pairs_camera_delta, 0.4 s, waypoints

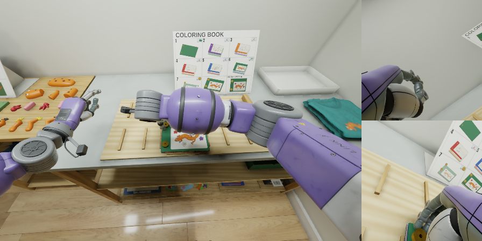R -62 14 538, 0 65 76, 28 -73 63, 21, tips 16 27 124, 24 62 125, 6 63 125, -10 43 56. L -320 -46 493, 3 -14 99, -3 99 14, 0, tips 33 -78 95, 29 -110 121, 5 -40 64, -10 -38 59. Base. Head -3 49. Camera 459, 0 -65 -76

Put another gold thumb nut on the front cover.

R: position x=+1 y=+1 z=-1 rotation rx=-0.1 ry=-34.5 rz=-39.7 grip=+2 thumb thumb_x=+0 thumb_y=+1 thumb_z=+0 index index_x=+0 index_y=+1 index_z=+0 middle middle_x=+0 middle_y=+1 middle_z=+0 ring ring_x=+0 ring_y=+0 ring_z=+0 | L: position x=+0 y=+0 z=+0 thumb thumb_x=+0 thumb_y=+0 thumb_z=+0 index index_x=+0 index_y=+0 index_z=+0 middle middle_x=+0 middle_y=+1 middle_z=+0 ring ring_x=+0 ring_y=+0 ring_z=+0 | head pan=-0.1 tilt=+0.0
